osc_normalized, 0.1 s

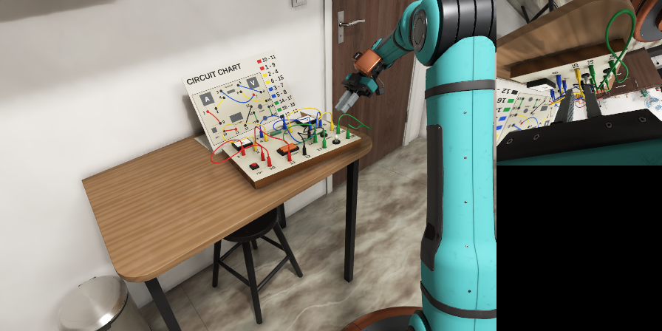R 758 -86 864, -21 74 -63, -96 -27 0, 20. Base. Camera -186 347 1298, 85 -7 -52, -17 -97 -15

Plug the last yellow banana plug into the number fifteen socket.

[0.011, -0.043, 0.150, -0.073, -0.003, -0.061, 0.64, 0.000, 0.000, 0.000]
